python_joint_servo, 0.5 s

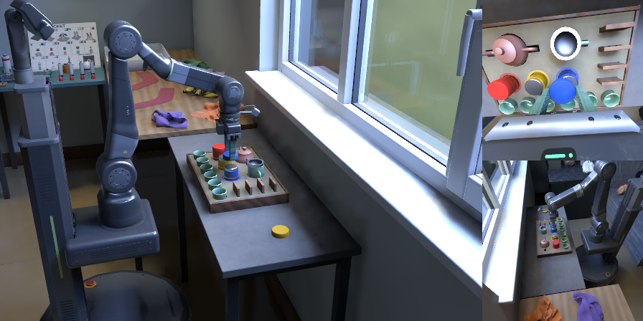R joints -5 15 96 0 69 6, 443 -29 861, 0 1 -100, -2 -100 -1, 50. Torso joints 253. Base. Camera 4 -1598 1584, 26 87 -42, 96 -29 0
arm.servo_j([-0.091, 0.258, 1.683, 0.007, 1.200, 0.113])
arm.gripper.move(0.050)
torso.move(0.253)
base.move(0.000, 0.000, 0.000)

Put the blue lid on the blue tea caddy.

arm.servo_j([-0.058, 0.279, 1.710, -0.001, 1.152, 0.083])
arm.gripper.move(0.040)
